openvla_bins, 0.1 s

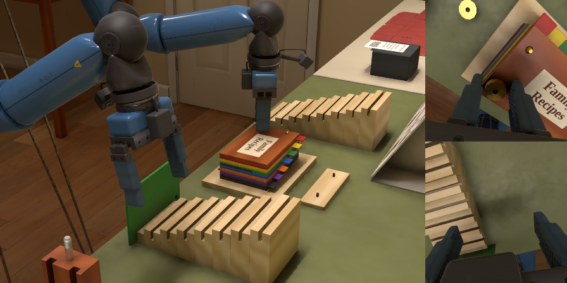R -82 63 968, 21 93 30, -58 36 -73, 94. L 107 -43 1374, 1 90 44, -2 44 -90, 35. Base. Camera 1476, -1 -90 -44

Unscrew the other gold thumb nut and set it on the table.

128 128 128 128 128 128 255 128 128 128 128 128 128 47 128 128 128
